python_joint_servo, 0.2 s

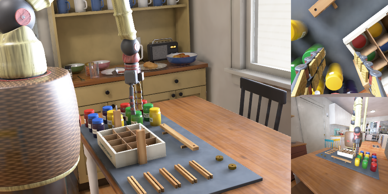R joints -35 55 -3 118 -4 11 63, 448 288 138, 0 -1 -100, -41 -91 1, 66. Torso joints 404. Camera 224 -1235 608, 17 95 -26, 98 -20 -7
arm.servo_j([-0.609, 0.953, -0.055, 2.053, -0.068, 0.190, 1.094])
arm.gripper.move(0.066)
torso.move(0.404)

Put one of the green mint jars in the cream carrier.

arm.servo_j([-0.666, 0.988, -0.071, 1.958, -0.018, 0.265, 1.209])
